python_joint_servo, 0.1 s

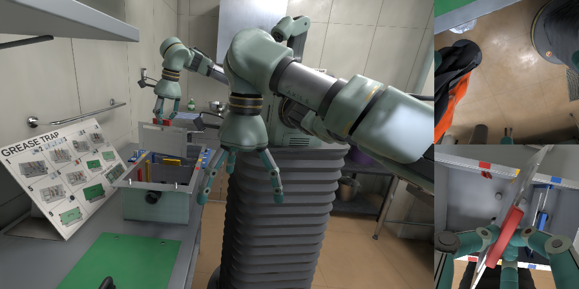R joints 113 14 -93 99 -114 111 -13, 477 -14 306, 17 -5 -98, -48 -88 -4, 5, tips 0 -16 145, 7 6 144, -3 6 145. L joints 121 87 -94 131 -124 139 -96, 284 410 276, 0 0 -100, 0 -100 0, 142, tips 0 82 147, 71 -41 147, -71 -41 147. Torso joints 431. Base. Camera 382 790 492, -13 -94 -32, -99 11 7
right.servo_j([1.965, 0.249, -1.626, 1.729, -1.997, 1.935, -0.233])
right.gripper.move(0.005)
right.move_thumb(0.000, -0.016, 0.145)
right.move_index(0.007, 0.006, 0.144)
right.move_middle(-0.003, 0.006, 0.145)
left.servo_j([2.104, 1.524, -1.649, 2.295, -2.166, 2.420, -1.671])
left.gripper.move(0.142)
left.move_thumb(0.000, 0.082, 0.147)
left.move_index(0.071, -0.041, 0.147)
left.move_middle(-0.071, -0.041, 0.147)
torso.move(0.431)
base.move(0.000, 0.000, 0.000)

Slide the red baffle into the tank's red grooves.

right.servo_j([1.947, 0.138, -1.608, 1.707, -1.997, 1.913, -0.208])
right.gripper.move(0.036)
right.move_thumb(0.000, 0.014, 0.125)
right.move_index(-0.025, -0.015, 0.113)
right.move_middle(0.030, -0.017, 0.109)
left.servo_j([2.105, 1.523, -1.648, 2.297, -2.164, 2.419, -1.668])
